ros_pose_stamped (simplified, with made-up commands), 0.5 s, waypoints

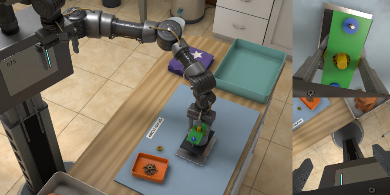R 314 37 1473, 0 0 -100, 0 -100 0, 110. L 591 473 984, 0 0 -100, -95 -31 0, 68. Base. Camera 1213 -418 2281, -51 47 -72, 69 73 -1
right_pose: {position: {x: 0.3144, y: 0.0375, z: 1.4732}, orientation: {x: -1.000, y: 0.000, z: 0.001, w: 0.000}}
right_gripper: {position: 0.1100}
left_pose: {position: {x: 0.5911, y: 0.4732, z: 0.9845}, orientation: {x: 0.808, y: -0.589, z: 0.000, w: 0.002}}
left_gripper: {position: 0.0677}
base: {forward: 0.0000, left: 0.0000, turn_left: 0.000}

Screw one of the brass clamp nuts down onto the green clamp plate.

right_pose: {position: {x: 0.3142, y: 0.0375, z: 1.4732}, orientation: {x: -1.000, y: 0.000, z: 0.001, w: 0.000}}
left_pose: {position: {x: 0.5910, y: 0.4728, z: 1.0031}, orientation: {x: 0.809, y: -0.588, z: -0.001, w: 0.001}}
left_gripper: {position: 0.0745}
